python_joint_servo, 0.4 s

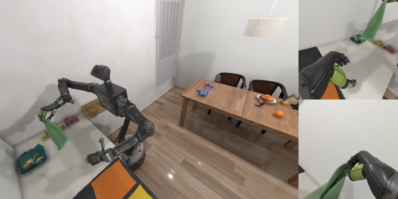R joints 114 50 -101 129 24 -57 89, 524 -83 1204, 67 24 -70, 66 24 71, 0, tips 18 45 122, 20 60 126, 4 57 124, -12 53 121, -27 55 109. L joints 54 80 -66 104 133 -47 -11, 413 254 971, -29 -64 -71, -91 41 0, 62, tips 15 -9 125, 21 -86 125, 4 -86 125, -13 -86 121, -26 -84 111. Torso joints 435. Base. Camera 496 874 1774, -63 -52 -58, -62 78 -4
right.servo_j([1.997, 0.873, -1.765, 2.246, 0.418, -0.989, 1.559])
right.gripper.move(0.000)
right.move_thumb(0.018, 0.045, 0.122)
right.move_index(0.020, 0.060, 0.126)
right.move_middle(0.004, 0.057, 0.124)
right.move_ring(-0.012, 0.053, 0.121)
right.move_little(-0.027, 0.055, 0.109)
left.servo_j([0.936, 1.390, -1.156, 1.811, 2.313, -0.813, -0.184])
left.gripper.move(0.062)
left.move_thumb(0.015, -0.009, 0.125)
left.move_index(0.021, -0.086, 0.125)
left.move_middle(0.004, -0.086, 0.125)
left.move_ring(-0.013, -0.086, 0.121)
left.move_little(-0.026, -0.084, 0.111)
torso.move(0.435)
base.move(0.000, 0.000, 0.000)

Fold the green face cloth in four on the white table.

right.move_thumb(0.017, 0.056, 0.116)
right.move_index(0.020, 0.047, 0.121)
right.move_middle(0.005, 0.054, 0.122)
left.move_thumb(0.015, -0.008, 0.125)
left.move_little(-0.027, -0.088, 0.109)
